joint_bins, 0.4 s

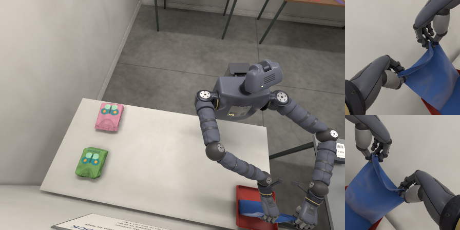R joints 102 0 -115 76 34 -57 94, 699 97 288, 50 0 -86, 85 20 49, 0, tips 15 44 123, 21 57 125, 4 57 125, -13 53 122, -27 55 110. L joints 82 52 -86 83 80 -21 0, 723 234 288, 46 -18 -87, -73 48 -49, 0, tips 16 -43 122, 21 -57 125, 4 -58 124, -12 -55 122, -28 -56 109. Torso joints 730. Base. Camera 559 -423 1298, -42 1 -91, 0 100 1

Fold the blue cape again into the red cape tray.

118 126 123 124 117 129 136 0 128 128 128 128 128 128 128 128 128 128 128 128 128 128 128 117 126 127 125 112 139 137 0 128 128 128 128 128 128 128 128 128 128 128 128 128 128 128 128 128 128 128
